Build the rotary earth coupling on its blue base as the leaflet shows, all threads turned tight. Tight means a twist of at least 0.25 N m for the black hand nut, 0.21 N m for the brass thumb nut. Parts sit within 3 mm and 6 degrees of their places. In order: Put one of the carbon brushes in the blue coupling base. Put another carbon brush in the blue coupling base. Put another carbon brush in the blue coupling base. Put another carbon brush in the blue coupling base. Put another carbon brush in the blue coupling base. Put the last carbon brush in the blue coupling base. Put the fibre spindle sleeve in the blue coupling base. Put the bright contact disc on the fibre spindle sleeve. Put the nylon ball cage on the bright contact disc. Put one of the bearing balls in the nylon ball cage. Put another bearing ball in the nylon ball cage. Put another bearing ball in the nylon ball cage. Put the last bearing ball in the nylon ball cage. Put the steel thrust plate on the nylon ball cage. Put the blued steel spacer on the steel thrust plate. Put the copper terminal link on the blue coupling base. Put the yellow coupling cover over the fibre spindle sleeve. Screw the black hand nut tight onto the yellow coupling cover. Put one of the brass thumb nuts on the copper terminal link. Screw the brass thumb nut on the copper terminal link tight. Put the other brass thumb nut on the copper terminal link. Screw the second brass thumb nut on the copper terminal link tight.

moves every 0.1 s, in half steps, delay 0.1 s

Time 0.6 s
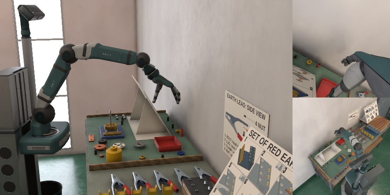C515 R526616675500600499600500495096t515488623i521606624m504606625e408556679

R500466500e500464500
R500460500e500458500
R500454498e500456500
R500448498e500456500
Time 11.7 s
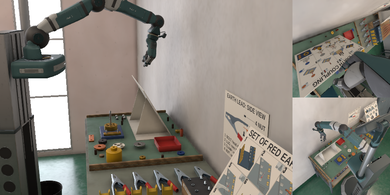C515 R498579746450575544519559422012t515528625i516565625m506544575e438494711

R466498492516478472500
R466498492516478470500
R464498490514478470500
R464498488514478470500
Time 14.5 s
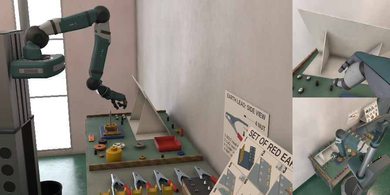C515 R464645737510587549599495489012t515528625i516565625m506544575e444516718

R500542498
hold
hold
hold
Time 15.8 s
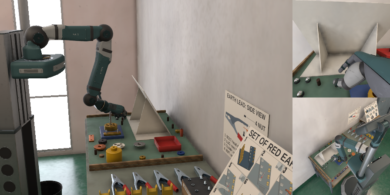C515 R465656738523572566596493474012t515528625i516565625m506544575e447538719

R500520504530512492500
R500532502520506496500
R500540500
R500528500502500500500
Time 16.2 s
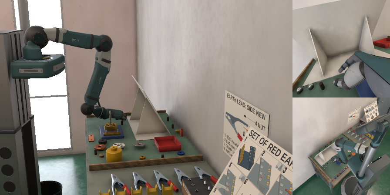C515 R465660740532555577594495465012t515528625i516565625m506544575e445551719

hold
hold
R500500498500500500500t500506500i500496500
hold
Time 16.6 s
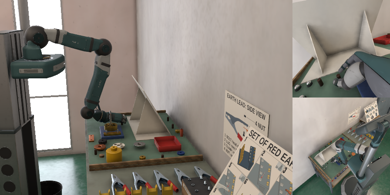C515 R465664740532555577594495465012t515528625i516565625m506544575e444555719

Ri500496500
Rt500505500i500496500
Rt500505500i500496500
Rt500505500i500496500
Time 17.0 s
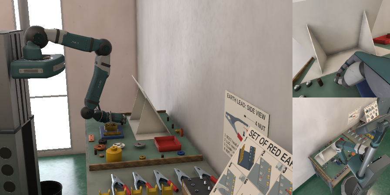C515 R465664740532555577594495465003t515534625i516560625m506544575e445555719

Rt500502499i500499499
Rt500505498i501495498m500500498
Rt500508497i501492497m500500497
Ri501493498
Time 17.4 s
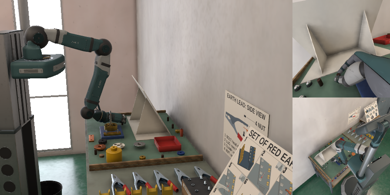C515 R465664740532555577594495465001t515536624i516559625m506544574e445555719

Rt501507498m500500497
Rm500500497
Rm500500497
Rm500500497
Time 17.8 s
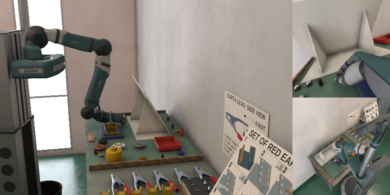C515 R465664740532555577594495465000t515536624i516559625m506544570e445555719

hold
R500494500m500500497
R500472500
R502444498m500500497
R502418496
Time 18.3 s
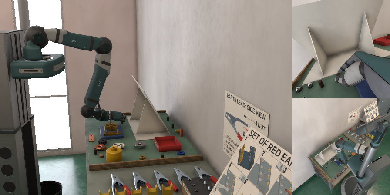C515 R465660740532555577594495465000t515536624i516559625m506544566e445553719

R504406492500502500500t502507498m500500497
R510406478500506500500
R510418458502512500500
R492452432502516500500
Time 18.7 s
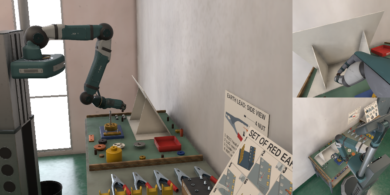C515 R467641736535555576592495462000t515536624i516559625m507544563e447535718

R466482414500518500500
R446494410500520498500
R442492418502518498500
R460508448500512500500
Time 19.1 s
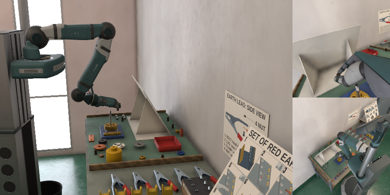C515 R459636719544555571587495450000t515536624i516559625m507544563e451533708

R482530478
R496548496
R500554500
R500556500
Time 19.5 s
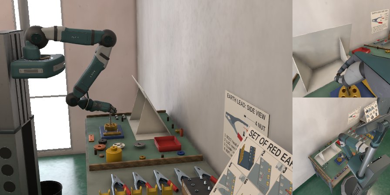C515 R455643714547555569585495447000t515536624i516559625m507544563e452542704

R500550498
R500532498
R500512498500500500500
hold
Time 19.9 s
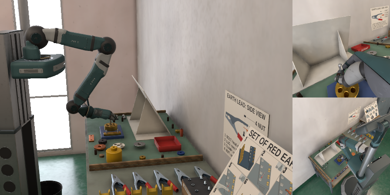C515 R455651714547555569585495447000t515536624i516559625m507544563e451551703

hold
hold
R500504500
R498508500
R498510500
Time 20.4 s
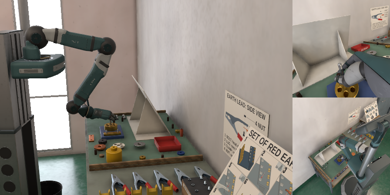C515 R455652714547555569585495447000t515536624i516559625m507544563e451552703

R498512500
R498512500
R500512500
R500512500
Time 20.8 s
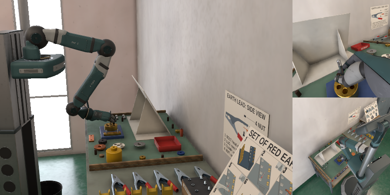C515 R455654714547555569585495447000t515536624i516559625m507544563e451554703

R500512500
R500508500
hold
hold
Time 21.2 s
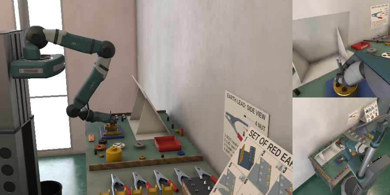C515 R455656714547555569585495447000t515536624i516559625m507544563e450556703

hold
Rt500504499i500497499
Rt500501500i500499500
Rt500498500i500502500
Rt500497500i500502500
hold
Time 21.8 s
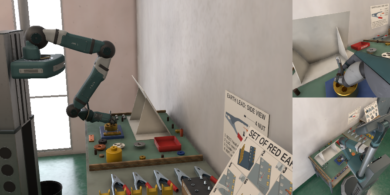C515 R455656714547555569585495447002t515535625i516560625m507544563e450556703

hold
Rt500498500m500498503
Rm500499507
Rm500501506
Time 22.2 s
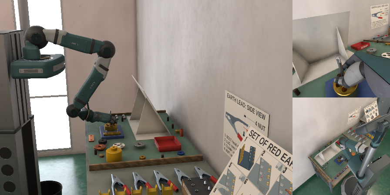C515 R455656714547555569585495447005t515533624i516561625m507544564e450556703

Ri499501500m500500504
R500486500m500500502
R500462500m500500502
R498446500m500501503
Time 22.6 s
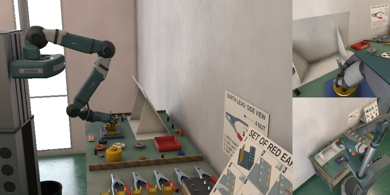C515 R455655714547555569585495447006t515532624i515562625m507543570e450555703

R500440500m500500502
R500438500m500500502
R500438500m499500502
R502444500500500506500t500496500i500504500
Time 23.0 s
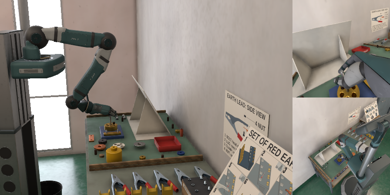C515 R455643714547555569585495447006t515532624i515563625m507543573e452544704

R502450502498500516500
R504464496492500524500i500503500
R504484486484500528500
R506494468476500528500
